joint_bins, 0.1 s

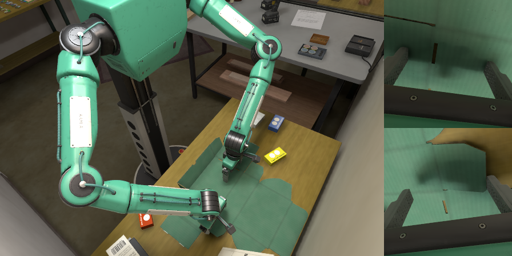R joints 56 44 -95 83 77 -52 40, 555 -258 900, 0 19 -98, 1 -98 -19, 106. L joints 65 6 -116 76 69 -58 83, 490 -28 875, 0 0 -100, 2 -100 0, 110. Torso joints 908. Base. Camera 758 -548 1843, -45 48 -76, 79 61 -8

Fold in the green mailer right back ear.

126 132 134 130 141 130 116 243 128 128 128 128 128 128 128 255 128 128 128 128
